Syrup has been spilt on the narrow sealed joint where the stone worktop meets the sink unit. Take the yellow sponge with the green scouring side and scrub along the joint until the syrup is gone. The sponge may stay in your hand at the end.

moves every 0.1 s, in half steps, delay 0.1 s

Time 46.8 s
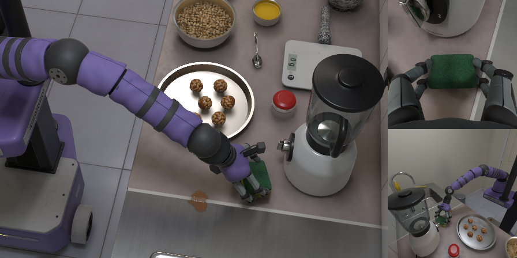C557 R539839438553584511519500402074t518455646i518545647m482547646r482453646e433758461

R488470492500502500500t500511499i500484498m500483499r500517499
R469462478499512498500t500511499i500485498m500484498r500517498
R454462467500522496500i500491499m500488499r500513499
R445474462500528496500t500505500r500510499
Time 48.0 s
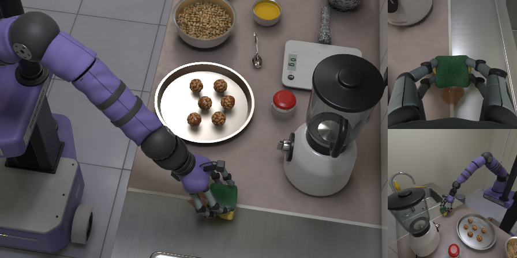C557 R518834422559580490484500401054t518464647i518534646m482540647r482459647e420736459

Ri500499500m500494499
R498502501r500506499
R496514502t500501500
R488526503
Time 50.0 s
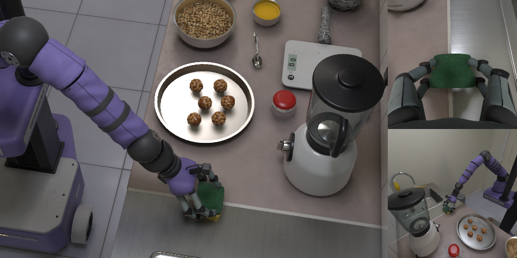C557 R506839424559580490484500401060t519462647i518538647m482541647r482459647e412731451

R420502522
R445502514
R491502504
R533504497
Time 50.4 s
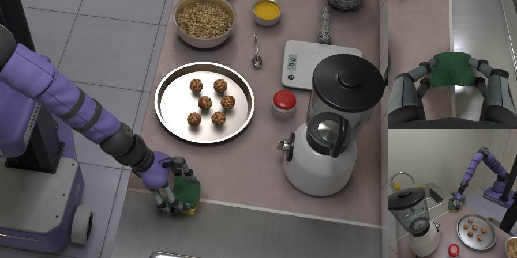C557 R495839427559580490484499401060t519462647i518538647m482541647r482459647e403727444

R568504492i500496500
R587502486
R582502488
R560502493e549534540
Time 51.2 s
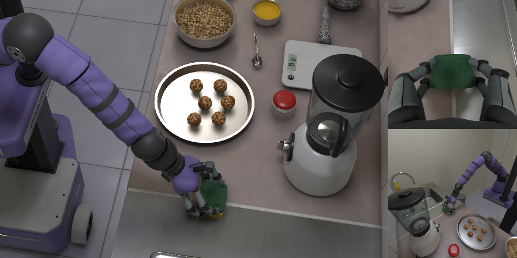C557 R511839424559580490484500401060t519462647i518538647m482541647r482459647e418734457

R412502512
R404502513
R408502514
R419502514
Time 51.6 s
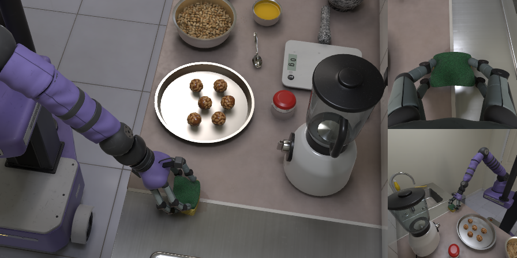C557 R492839427559580490484499401060t519462647i518538647m482541647r482459647e403727443

R440502512
R460502508
R479502502
hold
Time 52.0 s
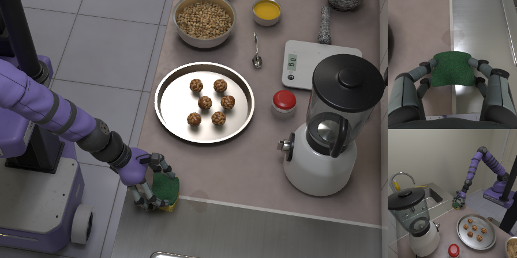C557 R481839429559580490484499401060t519462647i518538647m482541647r482459647e390725434

hold
hold
R496478502502500499500
R494452500501500497500
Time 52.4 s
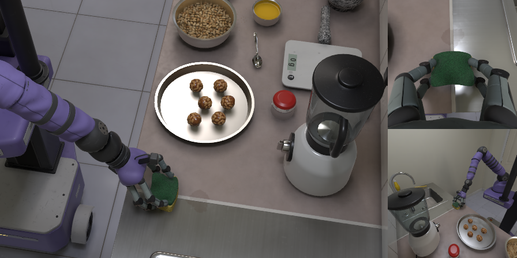C557 R481838429559580490484500401060t519462647i518538647m482541647r482459647e390725434

R488430503498500494500
R484422502498500494500
R479430502500500496500
R480448504500500496500
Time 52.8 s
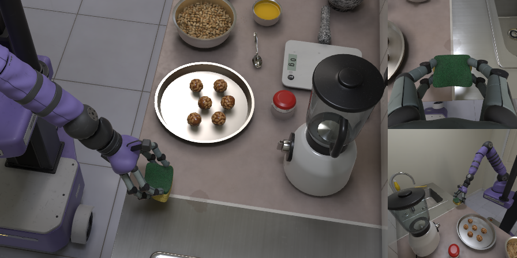C557 R477822430562578490484500401058t519463647i518537647m482541647r482458647e381713445

R488472503
hold
hold
hold
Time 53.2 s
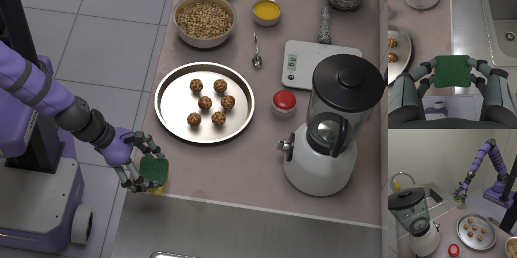C557 R476818430563577490484500401057t519463647i518536647m482541647r482458647e378711447

hold
hold
hold
hold
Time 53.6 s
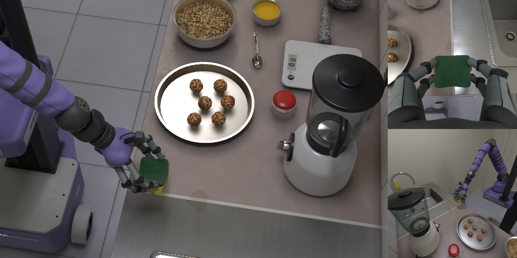C557 R476818430563577490484500401057t519463647i518536647m482541647r482458647e378711446

hold
hold
hold
hold
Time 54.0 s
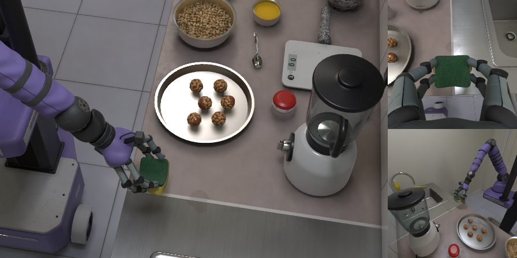C557 R476818430563577490484500401057t518463647i518536647m482541647r482458647e378711446

hold
hold
hold
hold
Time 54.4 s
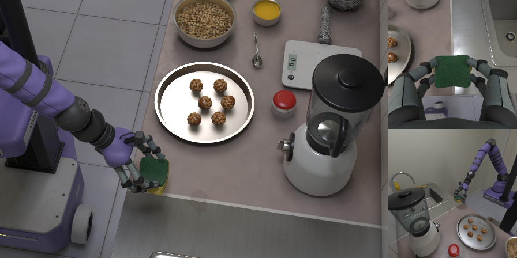C557 R476818430563577490484500401057t518463647i518536647m482541647r482458647e378711446

hold
hold
hold
hold
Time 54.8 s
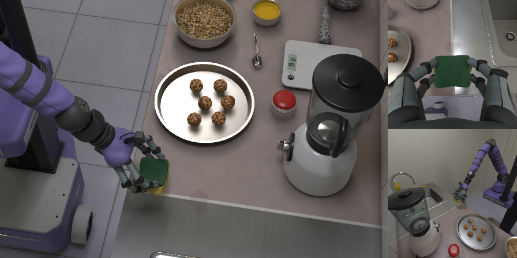C557 R476818430563577490484500401057t518463647i518536647m482541647r482458647e378711446

done
